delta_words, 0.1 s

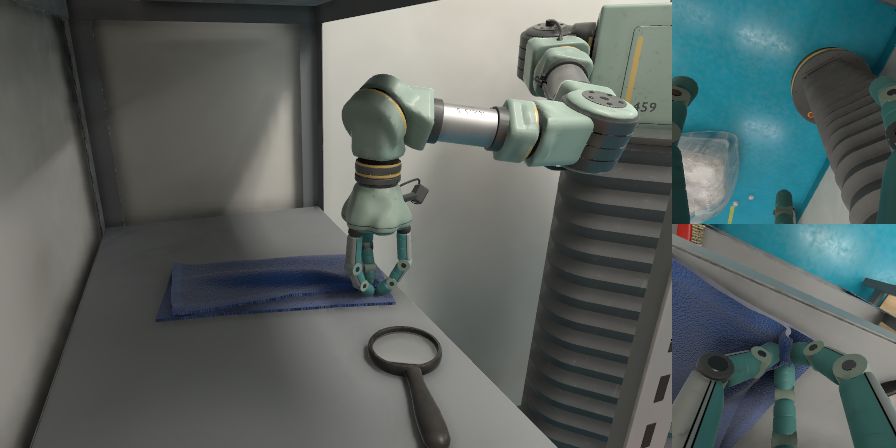R 53 307 598, -1 100 2, 21 2 -98, 5, tips 0 -11 147, 10 7 147, -8 6 147. L 564 124 475, 0 100 0, -90 0 44, 142, tips 0 82 147, 71 -41 147, -71 -41 147. Camera 1275, 0 34 94, 100 0 0

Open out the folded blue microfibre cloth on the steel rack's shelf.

R right 0 open 34t500481500i517509500m482510500 L right 0
